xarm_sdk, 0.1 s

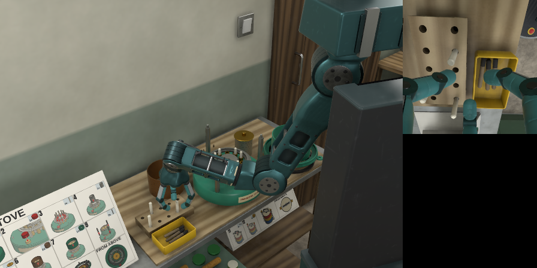R 323 350 113, -2 4 -100, -100 8 2, 41, tips 0 -29 152, 25 14 152, -25 14 152. Base. Camera -667 501 1008, 82 -20 -54, -26 -97 -3
arm.set_servo_cartesian([323.0, 350.4, 112.9, 178.8, 2.5, -94.9])
arm.set_gripper_position(235)
arm.move_thumb(0.0, -28.8, 152.4)
arm.move_index(24.7, 14.3, 152.4)
arm.move_middle(-25.0, 14.4, 152.2)
base.move(0.0, 0.0, 0.0)

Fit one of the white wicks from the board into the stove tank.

arm.set_servo_cartesian([349.3, 343.1, 114.8, 180.1, 0.3, -93.4])
arm.set_gripper_position(238)
arm.move_thumb(0.0, -28.3, 152.6)
arm.move_index(25.1, 14.0, 152.3)
arm.move_middle(-25.3, 14.3, 152.0)
base.move(0.1, 0.0, 0.0)
